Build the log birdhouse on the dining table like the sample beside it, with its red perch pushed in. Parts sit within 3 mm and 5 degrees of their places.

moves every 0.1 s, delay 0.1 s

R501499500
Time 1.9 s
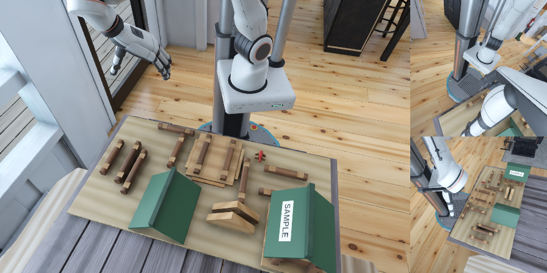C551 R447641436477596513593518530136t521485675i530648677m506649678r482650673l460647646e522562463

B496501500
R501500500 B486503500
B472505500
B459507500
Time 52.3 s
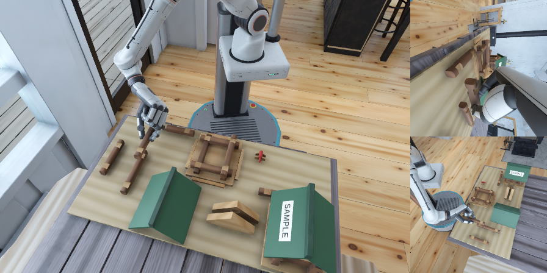C551 R450697411476564427595500469006t521546676i522584678m509563591r486558581l469559573e500582501

R549492493
R550494492m500500499r499502499
R550496492500498499500
R549498492
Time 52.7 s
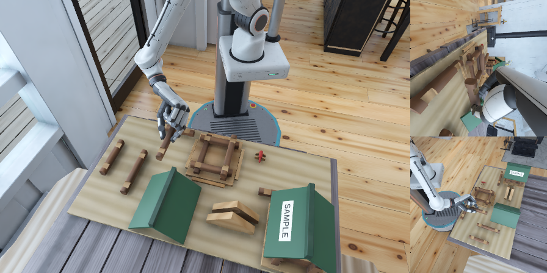C551 R471694407476564427595501469006t521546676i522584678m509564590r486560580l469559572e512573501

R549500493
R549503493
R542506493
R529509495
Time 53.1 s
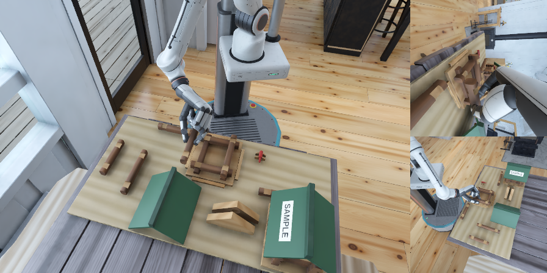C551 R492694402477565427595500470006t522546676i522584678m509564589r485561579l469559572e522568500

R516508498
R506504500
hold
hold
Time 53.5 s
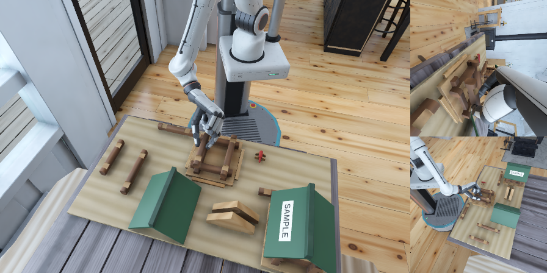C551 R501697400477564427596500471006t522546676i522584678m509564589r485561579l469559572e524568498

hold
hold
R500503500499500499500
R500507500
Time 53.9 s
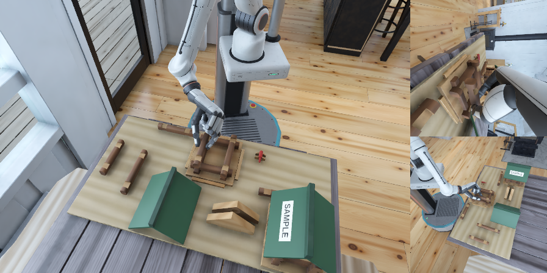C551 R501697400478564427596500471006t521546676i522584678m509564589r485561579l469559572e524569498

R499509500
R500508501
R500506501
R501505501
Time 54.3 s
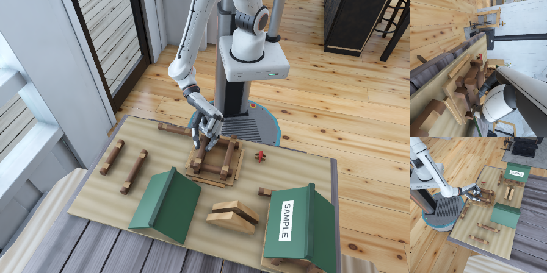C551 R500701400478564426596499471006t522546676i522584678m509564589r485561579l469559572e521571496

R500504500
R501503500
R501501501
hold
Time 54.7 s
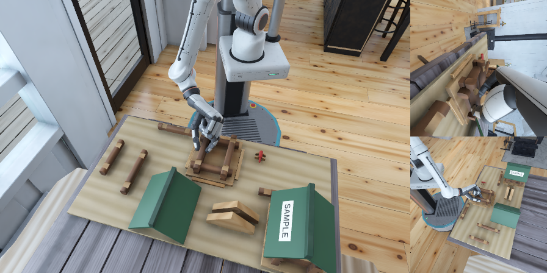C551 R500703400478564426596499471006t521546676i522584678m509564589r485561579l469559572e520572495

R500500501
hold
Rt501510497i501491497
Rt501503499i501497499
R500500500501500500500t500499500i500501500
R501499500t500498500i500501500
R501498501499500500500t500498500i499501500
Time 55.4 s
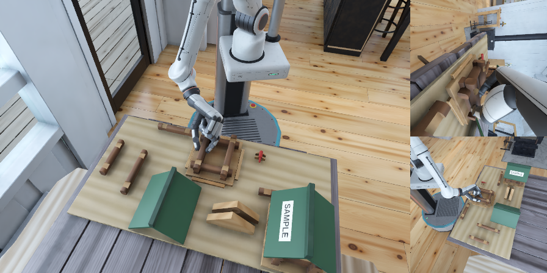C551 R500703400479564426596499471008t521546676i522586678m509564589r485561579l469559572e520572495

Rt500498500i499502500
Rt500495500i499507500m500499502r500499502l500499502
R500499500t500492500i499510500m500500503r501496504
Ri500509500m500498510r500498508l501497507
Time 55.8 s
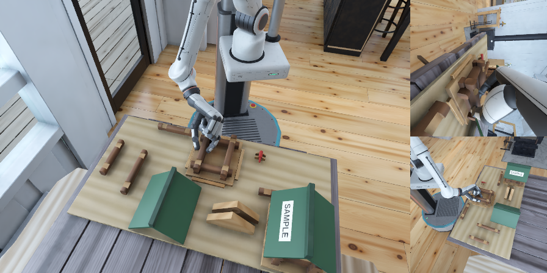C551 R500703400478564426596498471013t521542676i522589678m509563589r485560580l469559572e520572495

R500498500t500496501m500499507r500499506l501498504
R500490501m500497507r500499504l501498508
R498480501m500498505r500500503
R483476500m500499505r500500503l501499505
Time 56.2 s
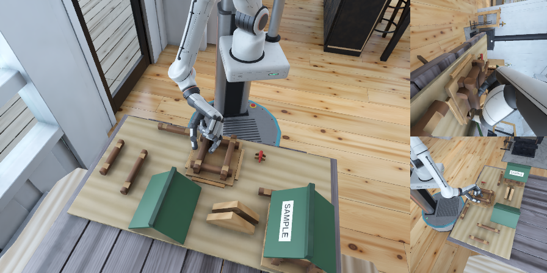C551 R500702400479564426596498471023t521535677i522598678m509561598r486557587l469556579e521571496

R465479499r500500503
R452487498500500500500m499501502r500500503
R448494498m499501502r500500503l500500501
R446497498499500501500
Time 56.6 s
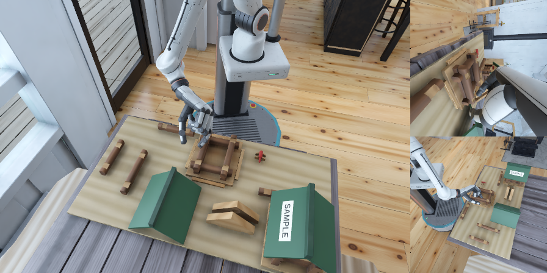C551 R487693400479564426596498471022t521535677i522598678m509560603r486557591l470555584e519570499

R447498498m500501502
R448500498
R449501498m500501501
R452501499
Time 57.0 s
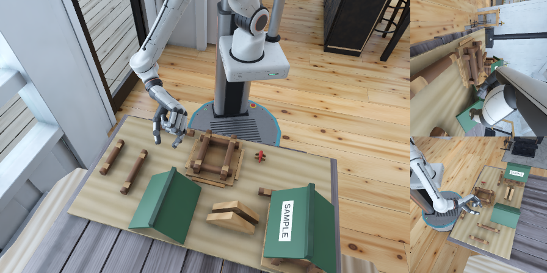C551 R464693400479563425596499472023t521535677i522598678m509561605r486557593l469555585e507578498

R455501499499501501500
R457502498
R458503498
R461504499
